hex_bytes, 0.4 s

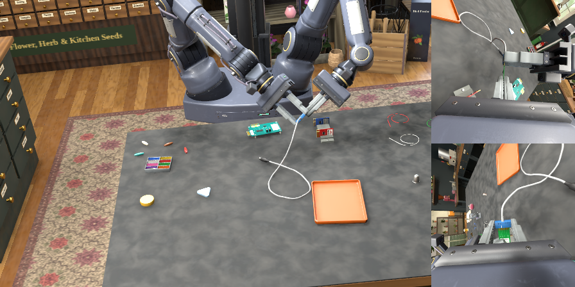R 150 928 1544, 65 58 -49, -65 76 2, 35. L 183 942 1585, -76 55 -35, -65 -58 49, 0. Camera 1041, -5 54 84, 100 10 0

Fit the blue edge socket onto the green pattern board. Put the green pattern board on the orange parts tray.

73380380E7FF7E1826FD0800800800800800800FFF
